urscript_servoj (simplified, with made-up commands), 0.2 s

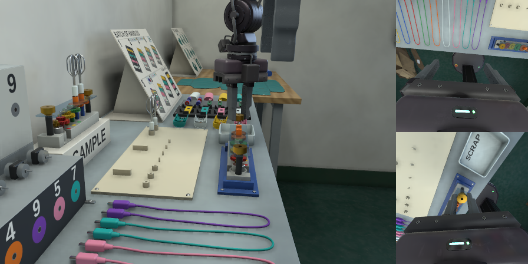R joints 103 53 -128 117 -61 -6 -152, 388 -239 895, 0 0 -100, -85 -53 0, 24. L joints 153 18 -147 132 -33 29 -172, 367 130 1064, 0 0 -100, 0 -100 0, 110. Torso joints 787. Base. Camera 416 529 1082, 8 -95 -29, -100 -9 2
right: servoj([1.7907, 0.9309, -2.2397, 2.0468, -1.0690, -0.1005, -2.6585])
right: rq_move(200)
left: servoj([2.6763, 0.3159, -2.5616, 2.2991, -0.5792, 0.5051, -3.0101])
left: rq_move(0)
set_torso([0.787])
set_base([0.000, 0.000, 0.0000])

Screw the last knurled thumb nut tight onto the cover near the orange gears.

right: servoj([1.7693, 0.9401, -2.2243, 2.0435, -1.0716, -0.1114, -2.6680])
right: rq_move(209)
left: servoj([2.6844, 0.3185, -2.5597, 2.3002, -0.5814, 0.5137, -3.0101])
set_torso([0.784])
set_base([0.000, 0.000, 0.0003])
